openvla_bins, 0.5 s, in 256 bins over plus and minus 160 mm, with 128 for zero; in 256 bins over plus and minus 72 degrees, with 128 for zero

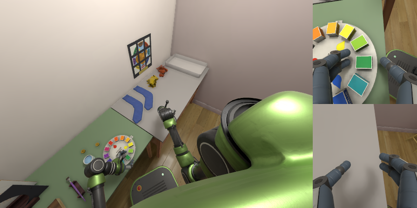R 111 54 882, 49 3 87, 83 29 -47, 60, tips 0 -39 146, 12 38 147, -12 38 147. L -196 368 720, 25 4 97, 77 59 -22, 61, tips 0 41 145, 12 -38 146, -12 -38 147. Base. Camera 1610, 0 -61 -79

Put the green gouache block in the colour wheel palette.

128 128 128 128 128 128 120 128 128 128 128 128 128 128 128 128 125 102 97 132 126 125 122 128 128 128 128 128 128 128 128 128 128 128 128
